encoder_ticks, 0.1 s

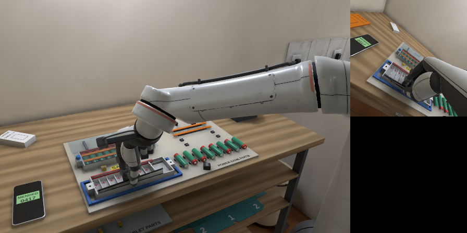R joints -54 -13 123 -49 54 45, 395 335 871, 1 -3 -100, 97 24 0, 0, tips 21 55 177, 34 74 178, 9 74 178, -14 60 79, -31 60 72. Torso joints 294. Base. Camera -213 385 1360, 86 -23 -45, -24 -97 4
1432,1898,3452,1496,2659,2555,0,21,55,177,34,74,178,9,74,178,-14,60,79,-31,60,72,294,0,0,2048

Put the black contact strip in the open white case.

1440,1891,3462,1515,2637,2559,0,22,67,173,33,68,176,8,69,175,-14,60,79,-31,60,72,294,0,0,2048
